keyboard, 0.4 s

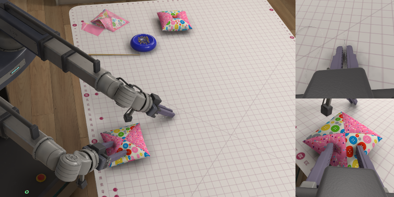R -37 1093 863, 52 49 69, 80 0 -60, 46. L 149 1129 1066, 69 64 33, 43 0 -90, 7. Camera 2043, 4 70 71, 100 -6 0

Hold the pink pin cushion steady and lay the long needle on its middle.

R> x1 L> x3
